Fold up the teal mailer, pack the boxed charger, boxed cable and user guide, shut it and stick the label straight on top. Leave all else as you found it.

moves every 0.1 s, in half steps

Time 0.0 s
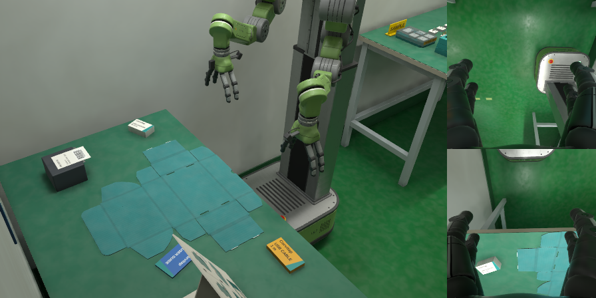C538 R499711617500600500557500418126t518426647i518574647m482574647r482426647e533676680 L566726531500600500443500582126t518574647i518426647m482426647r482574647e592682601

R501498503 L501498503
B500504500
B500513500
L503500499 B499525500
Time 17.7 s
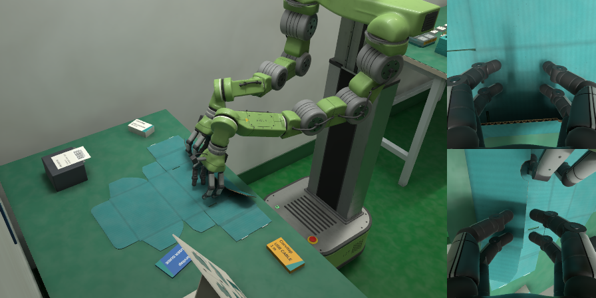C538 R479739551463587468435451441019t518483646i518518647m482517647r482481647e548702628 L485748518473595484449500586055t518535647i518465647m482464646r482536646e572702555

R531482511490494493500t500505500i500494500m500494500r500506500e521514530
R534488517493496478500t500505500i500494500m500494500r500506500 L503528499r500500502
R532502521496498459500t500505500i500494500m500494500r500506500
R531512522498498444500t500505500i500499499m500499499r500506499
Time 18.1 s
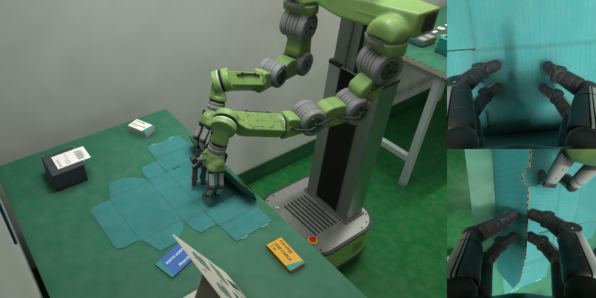C538 R486736554483591463427463442010t518489646i518515648m482512647r482487647e548701632 L485748518473595484449500586055t518535647i518465647m482464647r482535647e572702555

R532522524500498438500t500505500i500498499m500500499r500501499
R524512518498498451500t500505500i500500499
R512506510500498474500t500505500r500499500 Lr500501501
Rt500508496i500486495m500486495r500514495e488530497
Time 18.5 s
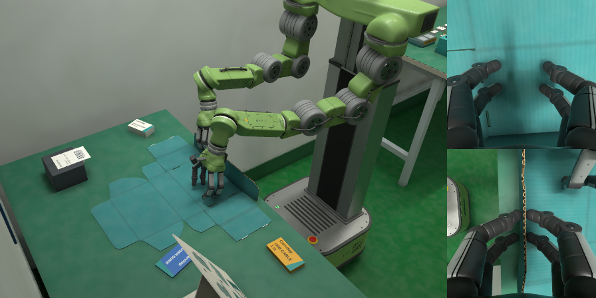C538 R491739558509592462421484442004t518494647i518514646m482513647r482488646e542695631 L485748518473595484449500586055t518535647i518465647m482464647r482535647e572702555

Rt500517489i500471485m500471485r500529485
Rt500525483i500462475m500462475r500538475 L503520499
Rt500525483i500466477m500465476r500532478 L501498498500498500500
Rm500466477 L501476498500496500500r500502501
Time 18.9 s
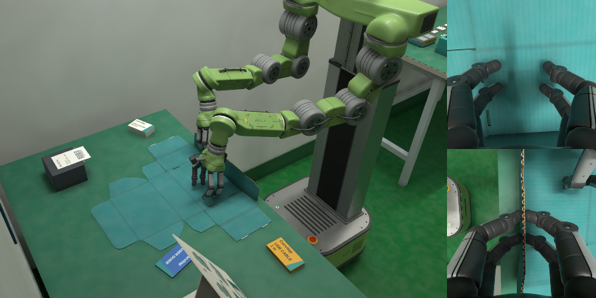C538 R491739557509592463421485441000t518496645i518508645m482507645r482495644e542696631 L485747517475595484448500585055t518535647i518465647m482464648r482536647e572701555

Rt500524484 L501454498499496502500
R508494505 L507438490503492509500m500501499r500500499
R515480510499500497500 L517430466512484525500r500499499
R521470511501500496500 L525426447522476536500
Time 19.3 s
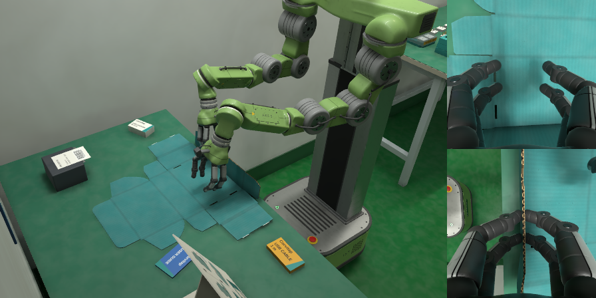C538 R492736559510592463420485441000t518496645i518508645m482507645r482495644e542695632 L486734512464592487441489580055t518535647i518465647m482464647r482536647e574698554

R521466511502502497500 L528426439524472540500
R521466511504502498500 L521436435527472539500
R520466513502500497500 L513456432528472537500
R520468513502500497500 L502482427532470535500
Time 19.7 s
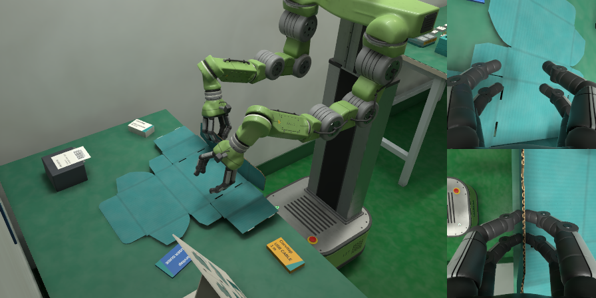C538 R497729561512593464420488442000t518496645i518508645m482507645r482495644e544692633 L489722498441581495434456560055t518535647i518465647m482464647r482536647e583699546

R519468515503502495500 L489512421537468531500
R520468513 L482530414541468529500
R520468513503500495500 L480538413541468529500
R520466513503500495500 L480542418541466529500
